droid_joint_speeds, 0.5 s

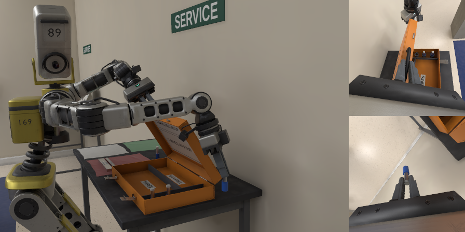R joints 92 71 -86 68 -101 78 -150, 510 -573 147, 29 -18 -94, 54 84 0, 12. L joints 115 -5 -89 93 -104 52 19, 387 -245 297, 41 -65 -64, -89 -14 -43, 10. Torso joints 356. Base. Camera 130 -1377 450, 28 95 -16, 96 -29 -3

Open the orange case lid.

[0.00, 0.00, 0.00, 0.00, 0.00, 0.00, 0.00, 1.00, 0.01, 0.02, -0.02, -0.29, 0.15, -0.04, -0.41, 0.93, -0.001, 0.000, 0.000, 0.000]
